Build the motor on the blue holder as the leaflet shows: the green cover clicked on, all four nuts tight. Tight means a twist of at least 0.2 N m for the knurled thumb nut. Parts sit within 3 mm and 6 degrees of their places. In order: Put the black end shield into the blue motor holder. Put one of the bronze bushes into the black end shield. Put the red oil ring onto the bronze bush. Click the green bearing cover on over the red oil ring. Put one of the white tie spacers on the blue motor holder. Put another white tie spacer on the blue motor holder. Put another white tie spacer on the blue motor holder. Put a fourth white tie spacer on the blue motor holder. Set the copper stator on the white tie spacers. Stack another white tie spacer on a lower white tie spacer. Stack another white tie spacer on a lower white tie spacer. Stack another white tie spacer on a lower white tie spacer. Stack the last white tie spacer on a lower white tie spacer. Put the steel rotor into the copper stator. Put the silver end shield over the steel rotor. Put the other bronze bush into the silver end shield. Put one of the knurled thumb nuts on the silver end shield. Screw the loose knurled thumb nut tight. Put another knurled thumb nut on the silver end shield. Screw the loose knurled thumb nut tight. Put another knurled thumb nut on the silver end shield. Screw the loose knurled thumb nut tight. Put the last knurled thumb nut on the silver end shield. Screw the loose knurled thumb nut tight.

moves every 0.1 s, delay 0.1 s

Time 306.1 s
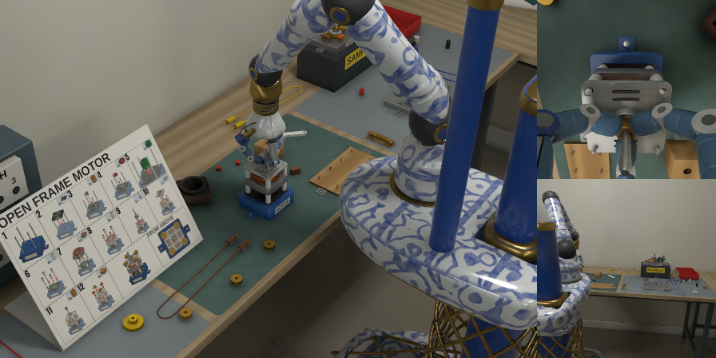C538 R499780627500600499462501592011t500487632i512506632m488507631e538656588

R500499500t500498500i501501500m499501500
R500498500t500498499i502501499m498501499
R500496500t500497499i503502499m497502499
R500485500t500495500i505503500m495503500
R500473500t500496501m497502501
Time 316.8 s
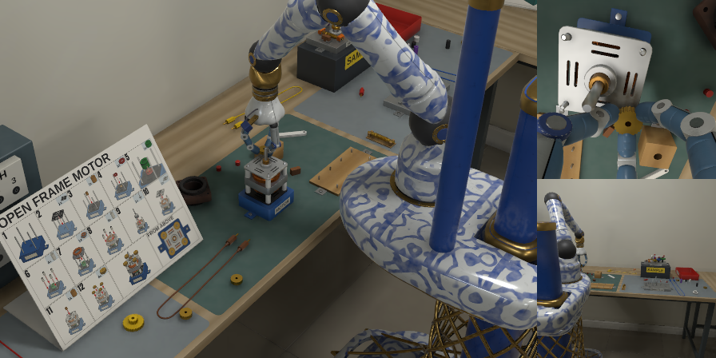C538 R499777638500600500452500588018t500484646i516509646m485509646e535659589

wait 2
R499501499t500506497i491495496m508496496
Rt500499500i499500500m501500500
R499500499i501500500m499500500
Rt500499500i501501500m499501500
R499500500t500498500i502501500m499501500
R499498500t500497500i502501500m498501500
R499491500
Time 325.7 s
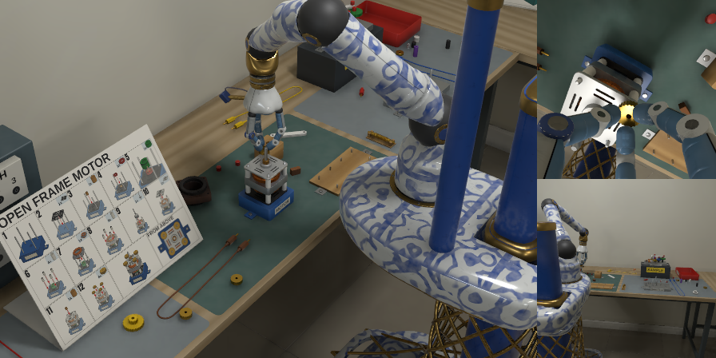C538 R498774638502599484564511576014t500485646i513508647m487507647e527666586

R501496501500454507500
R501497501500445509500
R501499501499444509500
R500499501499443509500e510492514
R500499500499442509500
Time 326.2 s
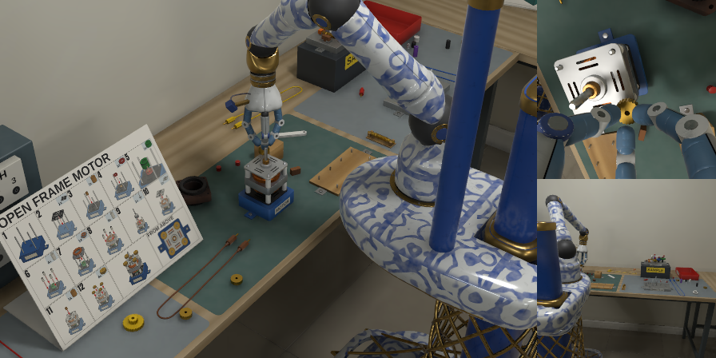C538 R498773638502599485468515594013t500485646i512508647m487507647e532661593

R500500500499443509500
R500500500499443509500
R500499501499444510500e509494512
R500499500499443510500
R500500500499443509500
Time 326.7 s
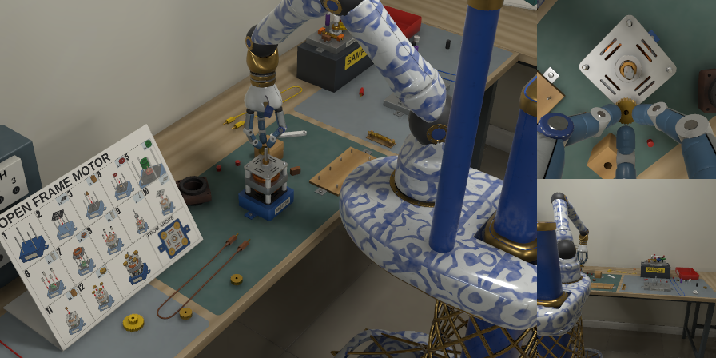C538 R498772638501599484401504514013t500485646i512508647m487507647e538657601

R501500500500443509500
R500499500500443509500
R501499500499443509500
R500500501499444509500e506498510
R500501501499443509500
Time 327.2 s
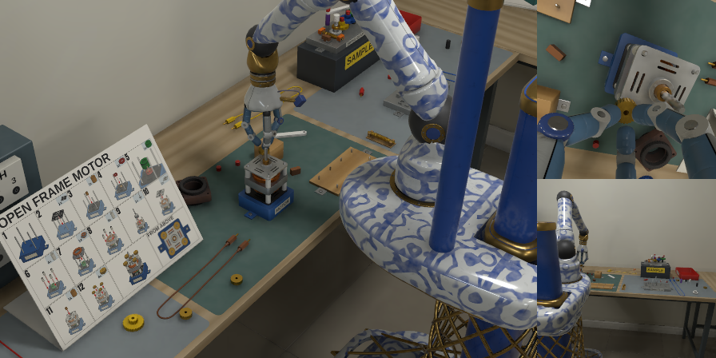C538 R498773638502599485442488419013t500485646i512508647m487507647e543655608

R500503500499443509500
R500505500499452508500
R501507500500491502500
R500507499501534495500
R500505499501554491500m501500500e488504487
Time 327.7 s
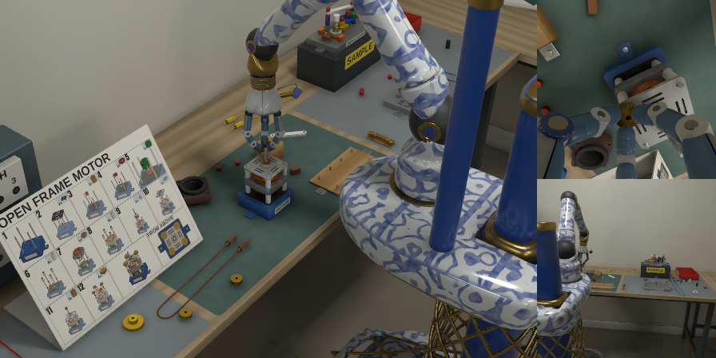C538 R498775638501599485477485404013t500485646i513507647m488508646e543656611

R500504500501558490500e488505485
R500504500501559490500e489505486
R501503500501558491500t500501501m498498501e489505487
R501503499500558490500m497498502
R500503499500558490500m496498502
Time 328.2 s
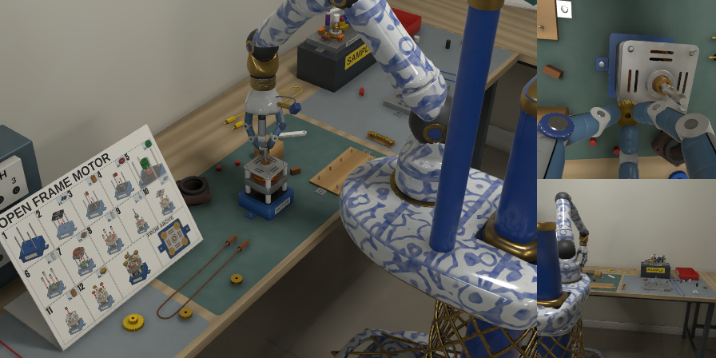C538 R498775639501599485403498477013t500485647i513507647m490508645e538657604

R500504499501558490500m495498502
R500504499501558490500t500502499i498501499e488508485
R500503499500558491500m496499502e487509484
R500503499500558491500i499501500m497500501
R500503499501558490500t500502499
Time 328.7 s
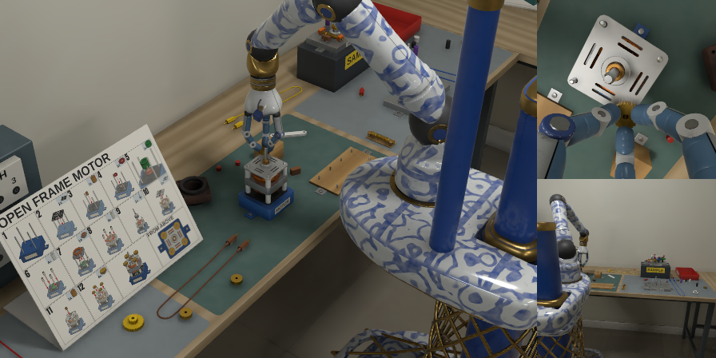C538 R498775638501599484435513575013t500485647i512506645m485506648e533661596

R500503499501557490500
R500503500501557490500t500501499i500503501m501500499e486512484
R500502500500558490500i500504502m502499499
R500500499500559490500t500499500i500504503m503499499
R501496499501550492500i500505503e492510484
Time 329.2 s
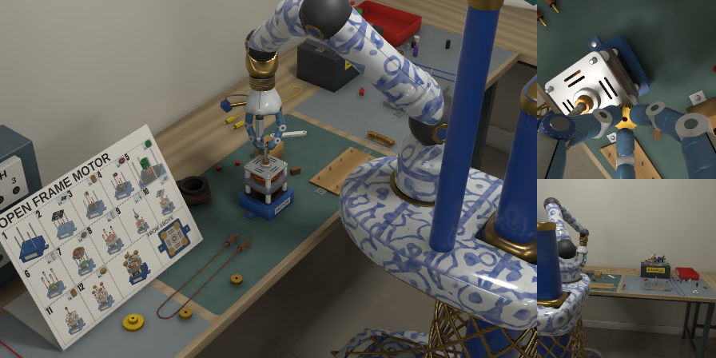C538 R498775639502599484538514591013t500487646i512505646m484508648e527666588

R501494499501510498500m504499499e500501493
R500494500500467505500i500502500m502500499e508491507
R500496501499447509500i500498499e512487514
R500498500499443510500e512488515
R500499500499442509500i501498499
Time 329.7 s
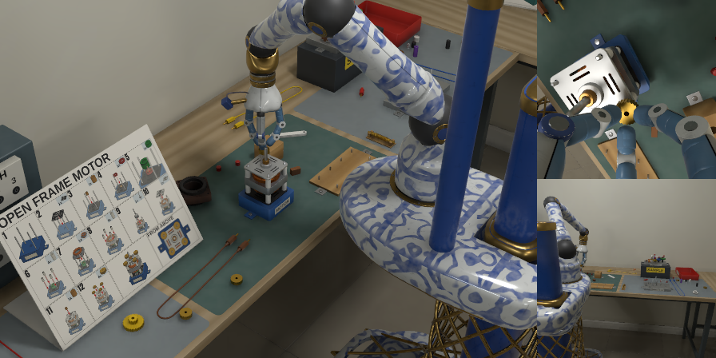C538 R498773638502599485490515598012t500486646i512508647m488507646e531662591

R501499501499443509500
R500500501499443509500
R500500500500443509500e510494512
R500499500500443510500
R501499500499444509500
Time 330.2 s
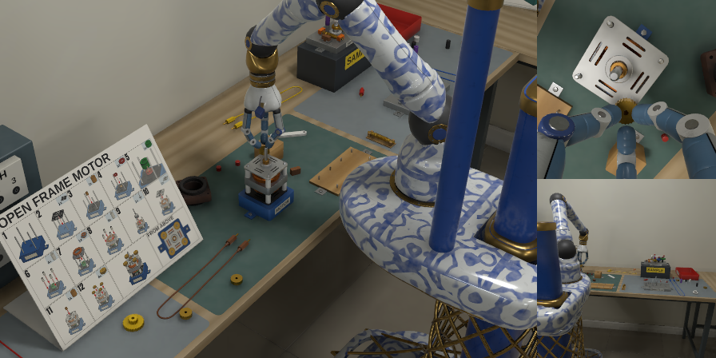C538 R498773638502599485407507535012t500486646i513507646m488507646e537658599

R501500500499443509500
R500500500499443509500e506497511
R500499500499443509500
R500500500499444509500
R500500501499443509500
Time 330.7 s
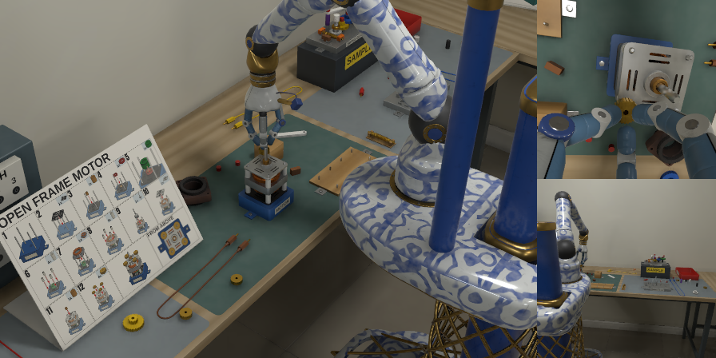C538 R498773638502599484425491434012t500486646i513507646m488507646e541656606

R500500500499442509500
R500502500500444509500
R501505500500451508500e503501509
R501507500500491502500e496503501
R500508500500534495500e490504494
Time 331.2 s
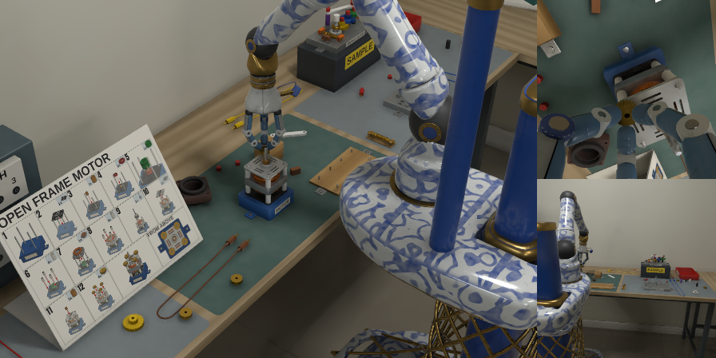C538 R498775638502599485495485401013t500486646i513507646m488507646e543656611

R500505500500554491500
R500503500501558490500i499500500m499499501
R500503499501558490500t500499501
R500503499501559491500m497498502e489505486
R500503499501559491500i498500500
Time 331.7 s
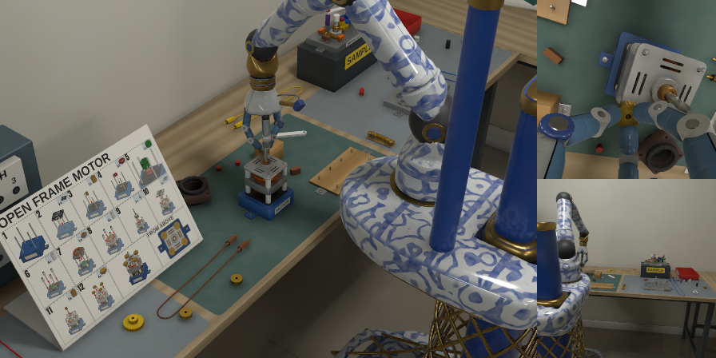C538 R498775639501599485410495456013t500485647i514507647m490508645e539657605

R500503499500559490500m495498502
R500504499500558490500t500501500i497500500
R500504499500558490500m495499502e487509484
R500504499501558490500t500502499m495500502e487510483
R500504499501558490500m495500502e488509484
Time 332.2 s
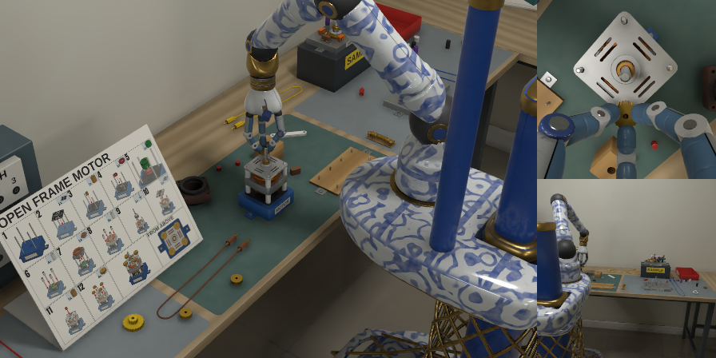C538 R498775638502599485420511559012t500485647i512506646m488507646e533660597

R501504500500558490500i499502500e487510485
R501504499500558490500m496500502e487511485
R500504499501559490500e487511484
R501503499501558490500i500504501e487512484
R501500499500557491500i501505502m499500501
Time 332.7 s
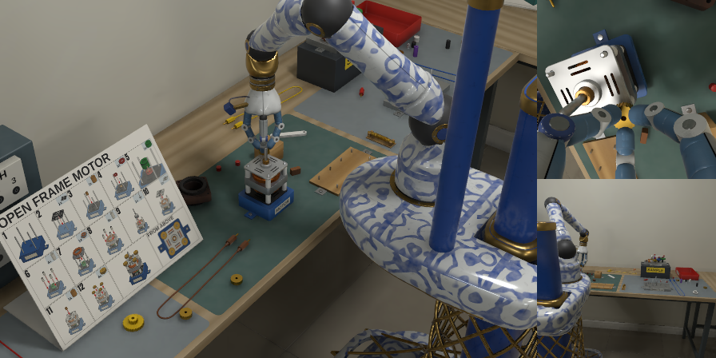C538 R498775639502599485517515597013t500486646i511505645m485507648e527665589

R500497498500554491500
R500497499500535494500m501499500
Ri501502501m502499499e497504494
Ri501499500m503500499
R500499499500500500500i501498499
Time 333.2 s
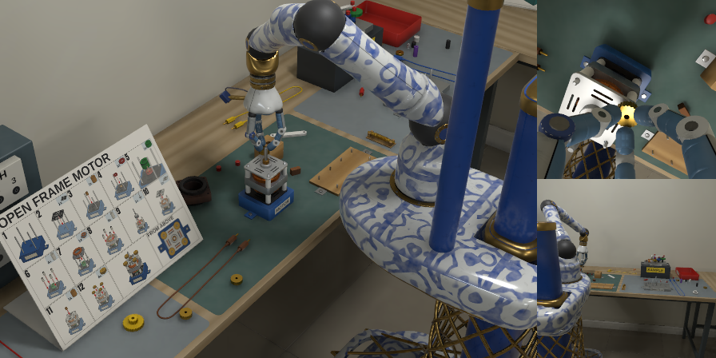C538 R498774638502599484564511576014t500486646i512510647m486507648e525668585

R500499500m502500499
R500499500500496500500
R501497500500476504500
R501495500500455508500
R501496500500445509500
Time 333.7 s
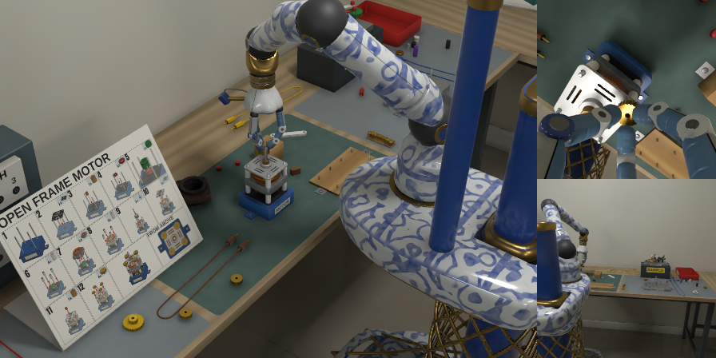C538 R498773638502599485534514593013t500486646i513508646m488507647e528665587

R500499500499443509500e510490514
R500500500499443509500
R500500501499442509500
R500499501499443509500
R500499500499443510500e510493513
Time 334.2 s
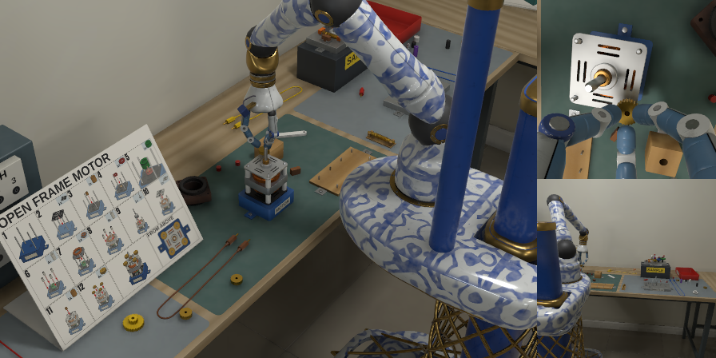C538 R498773638502599484431513571013t500486646i513508646m488507647e534659596

R500499500499444509500
R500500500500444509500
R500500501499443509500
R501499500499443509500
R501500500499443509500e508496510
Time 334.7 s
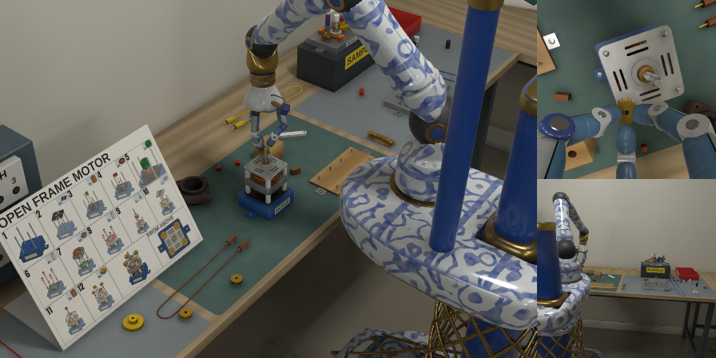C538 R498773638502599485404498471013t500486646i513508646m488507647e539656603

R500500500499443509500
R500500500499443509500
R501500501499444509500
R501502500499444509500
R500505500499451508500
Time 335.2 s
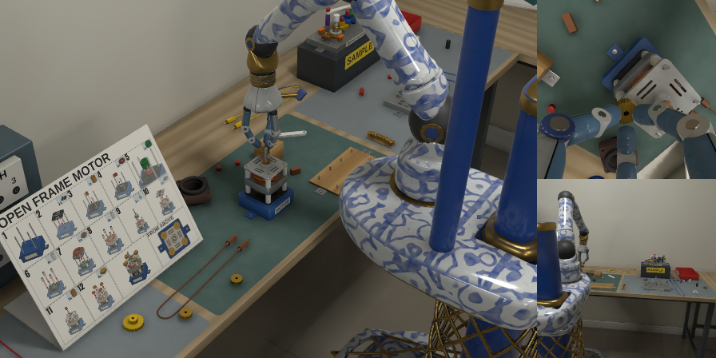C538 R498773638502599485482485403013t500486646i513508646m488507647e543655610

R500507500500491502500e496503501
R500508500501534495500e490504491
R500505499501554492500e489504488
R501504500501558491500
R501503500501558490500m498498501
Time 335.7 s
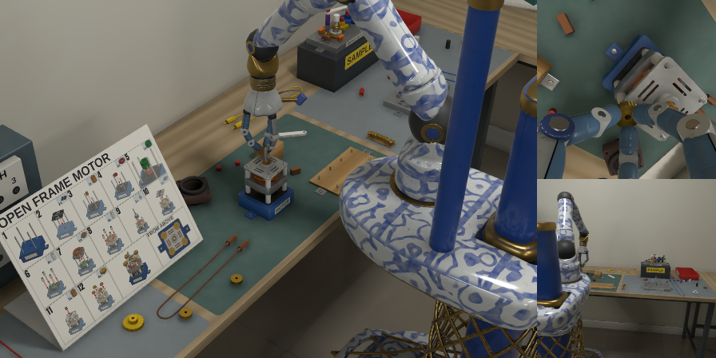C538 R498775638501599485438489423013t500486646i513508646m490509646e540656607

R501503499500558490500i499499500m497497501
R500503499500559490500m496497501e488507486
R501503499500558490500m495497502
R501503499500557490500m495497502
R501503499500558490500t500501500m494497503e487508485
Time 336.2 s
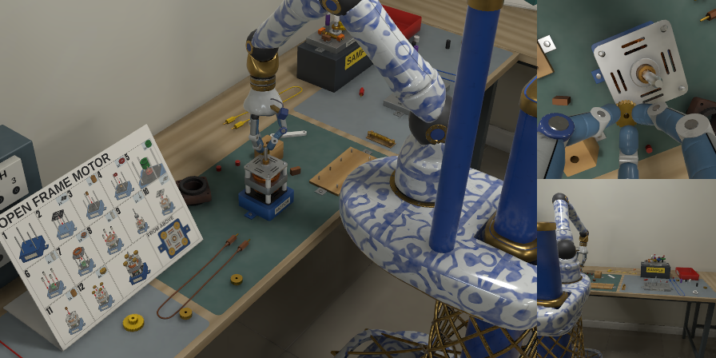C538 R498775639501599485402504519012t500485647i513507646m490508645e536659600

R500504499500558490500
R500503498500558490500m494497503
R501503499500558490500i500501500m494498502e487510484
R500503498501558490500m494499502
R500503498501558491500
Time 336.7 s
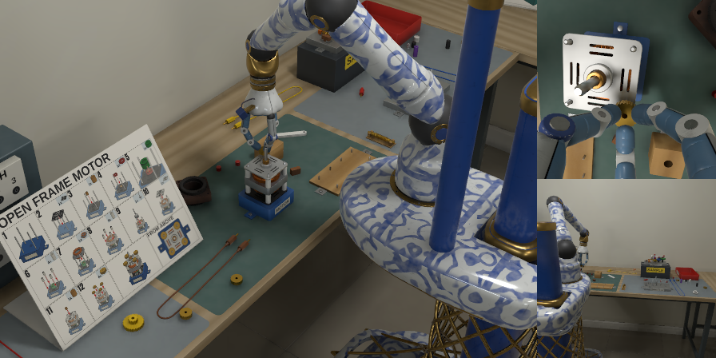C538 R498775639502599485464515592012t500486647i512507646m488506646e530662593

R500502499500557491500m496500502e488512485
R500499499500558491500
R499496498500550492500i500500501m499500501
R500493499500510498500m501500500
R501493500500466505500m504501499e509491506
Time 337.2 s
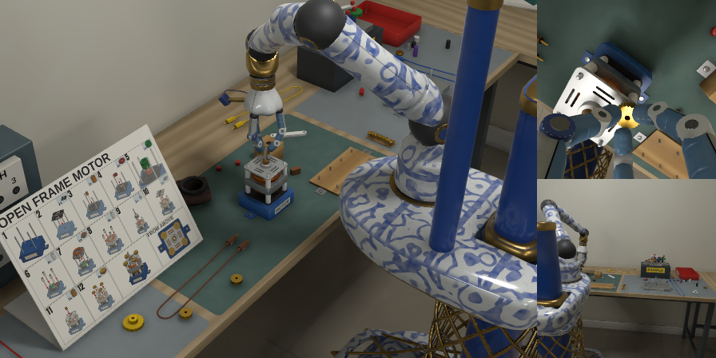C538 R498774638502599485550512585015t500486647i513508647m483506648e526667585

R501496501499446509500e511488511
R500499500499443510500m503501499e511488514
R500500500499443509500m502500499
R500499500500443509500i500500499m501500499
R500499501499444510500
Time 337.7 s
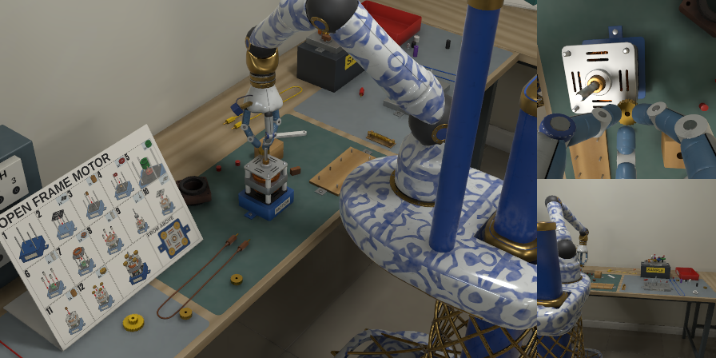C538 R498773638502599485448514584013t500486647i513507647m487507647e532661593

R501499500499444509500e510493514
R500500500500442509500
R500500500500443509500
R501500501499444509500
R501499501499444509500e507496512
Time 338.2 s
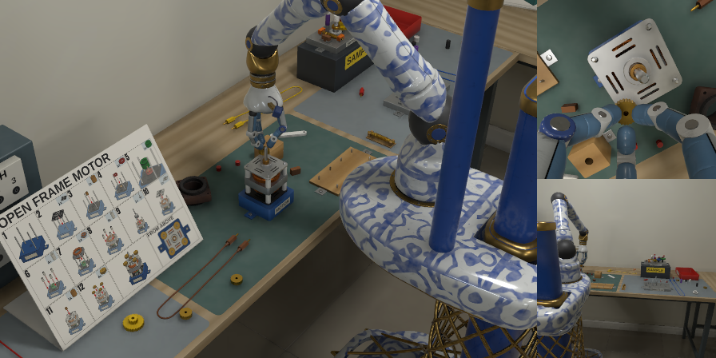C538 R498773638502599485400501493013t500486647i513507646m487507647e538657601

R500499500499443509500
R500500499499443509500
R500500500499444509500
R500500500499444509500
R500502500499444509500e505500510
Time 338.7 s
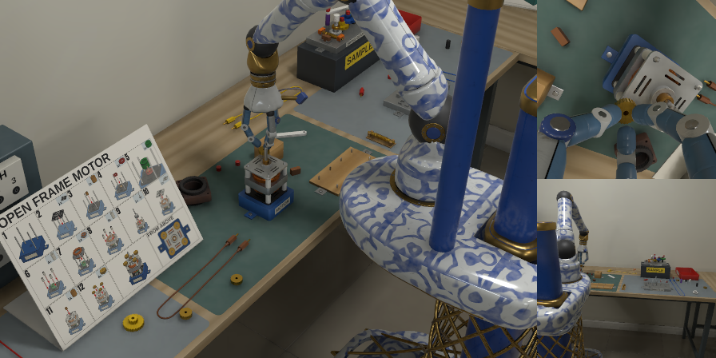C538 R498773638502599484461486409013t500486647i513507646m487507647e542655608

R500505501500451508500
R500507500500491501500
R500508500501534495500
R500505500501554492500
R501503500501558491500e489505487
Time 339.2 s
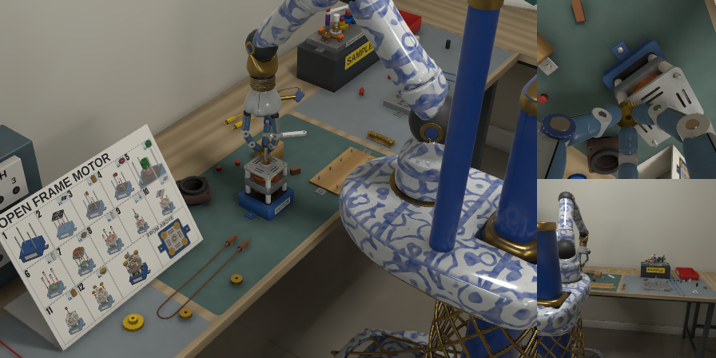C538 R498775638501599485456487411013t500486647i513507646m489509646e541656608

R501503500500558490500i499500500
R500503499500558490500t500499500m497497501
R500503499501558490500m496497502e488506485
R501503499501558490500
R500503499500558491500m497498502
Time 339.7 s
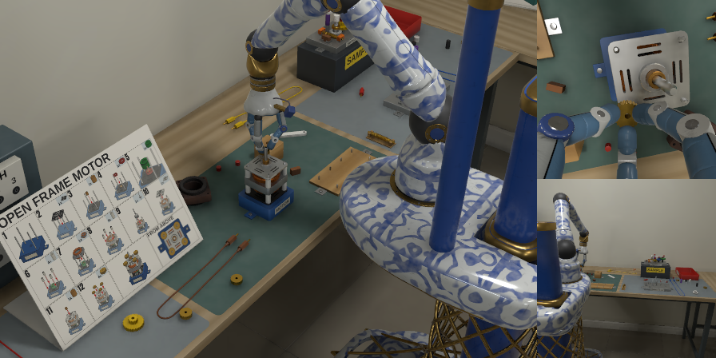C538 R498775638502599485400502498014t500484647i513507646m487507647e536658601

R500503499500558491500t500501499e488508484
R500503499501557490500t500502499
R500503499501558490500i499501501
R500503500500558490500m501500499e487510485
R500503500500558490500t500501500i500503502m502500499
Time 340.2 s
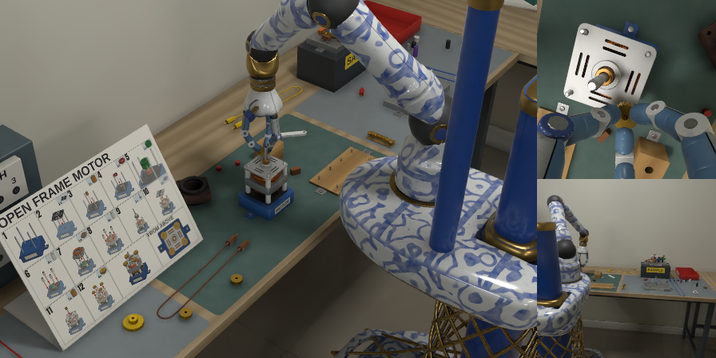C538 R498775639502599484453515587014t500486646i513504646m484507648e530663593

R500503499501557490500i500504502m503499498
R501502499501558490500t500500501i500506502e488514482
R501499499501558490500m504498498
R500497499500554491500t500499500i500507502m504498498
R500497499500534495500i500506502
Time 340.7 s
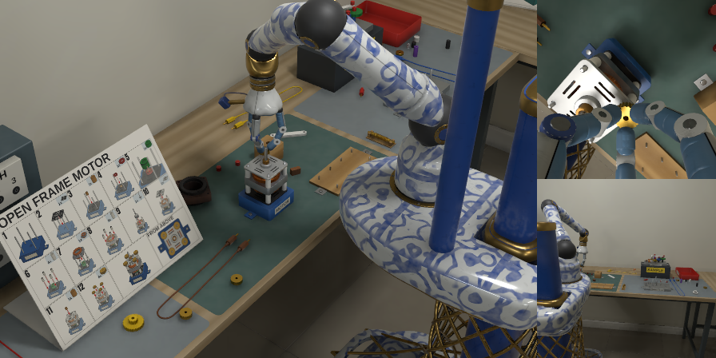C538 R498775638502599485556512582013t500486647i512508647m487507647e525668585

Ri500502501m503499499
R500500500500502499500i500498499m501500500
Ri500497499m499501501
hold
R500499500500496501500
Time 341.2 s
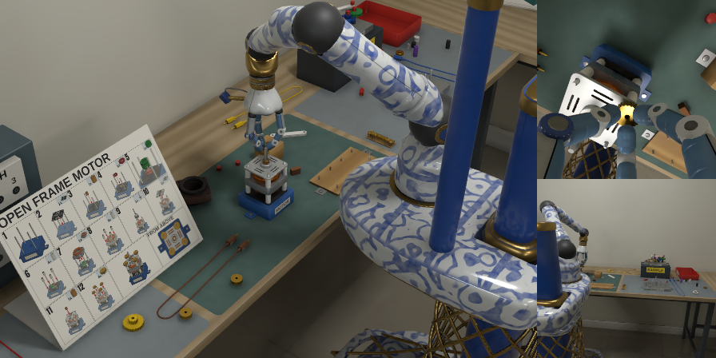C538 R498774638502599485565510576013t500485646i512508647m488507646e524669584

R501497500500476504500e505494504
R501495501500454508500
R501496501499444509500
R500498501499443509500e510489514
R500499500499443509500
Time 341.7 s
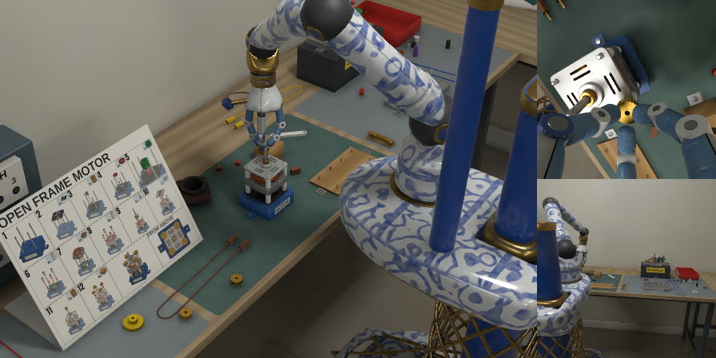C538 R498773638502599485500515599013t500485646i513508647m488507647e528664588

R500500499499444509500
R501500501499444510500
R500499501499443510500e510492513
R500499500500443509500
R500500500500444509500
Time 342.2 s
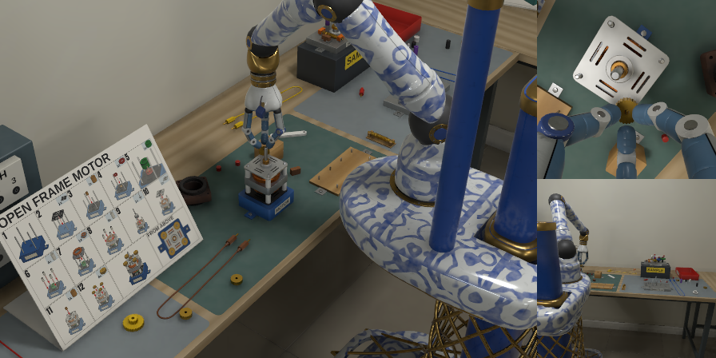C538 R498773638502599485407507536013t500485646i513508647m488507647e535659597

R501500500499443509500
R500500500499443509500
R500499500499443509500e508497511
R500499501499443509500
R500500500499443509500
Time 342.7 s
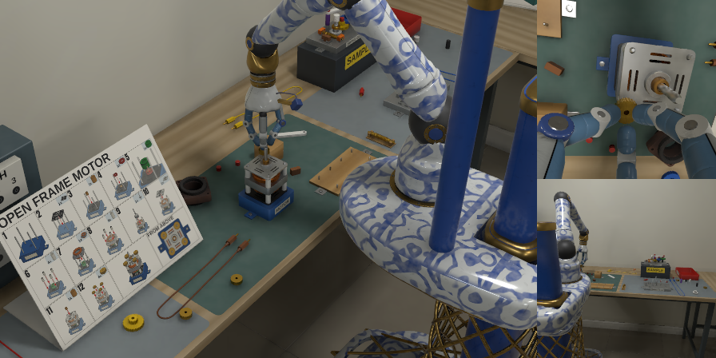C538 R498773638502599484426491434013t500485646i513508647m488507647e540656605

R501500500500443509500
R501503500500443509500
R500505500499451508500e502500510
R500507500499492502500e495503502
R500507500500534495500
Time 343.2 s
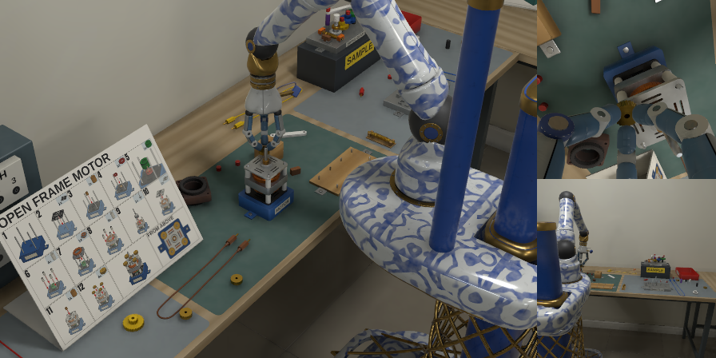C538 R498775638502599484495484401013t500485646i513508647m488507647e542656610

R500505500501554491500
R500504500501558490500
R500504499501558490500e489505485
R500503499501559490500i498500499m497498501e488506484
R500503499501558491500t500501500
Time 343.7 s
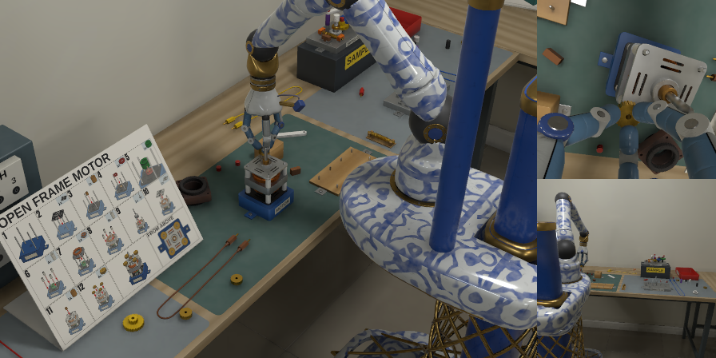C538 R498775639502599485410495456013t500485647i514507647m490508645e537658603

R500503500501558491500m496498502
R500503500500558490500t500502500i497501499m495498502e487508485
R500503499500558490500
R500503499500557490500m495499502
R500503500500557491500t500502499i498501500e487510485
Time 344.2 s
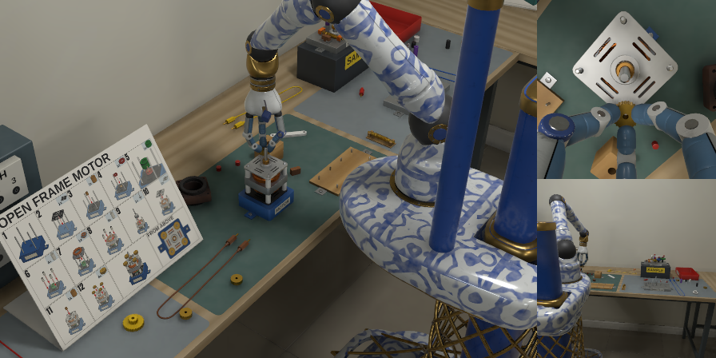C538 R498775638502599484420511559012t500485647i512507646m488507646e532661596

R500503500501558491500t500502499
R500503499501558490500
R500503499500559490500i499502501e487514484
R500503499500558490500i500502501m498500501
R500503499501557490500
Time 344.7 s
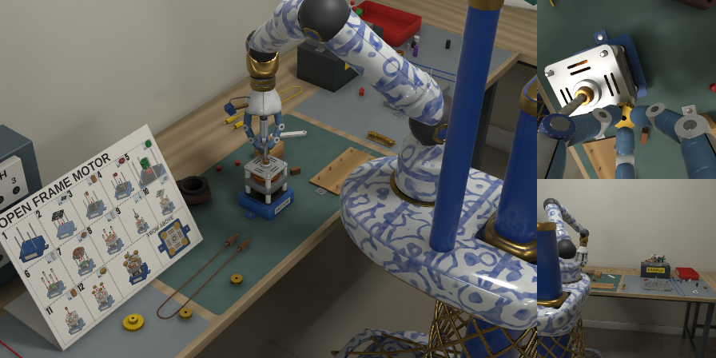C538 R498776639502599484517515597012t500487646i511506645m485507647e526667587

R500503499501554491500m500500501e488514485
R500503498500534495500i502502502
R500503498500512498500t500499501m501499500
R500503499t500498501i503502502m501499499
R499503499500501500500t500498501m501498499
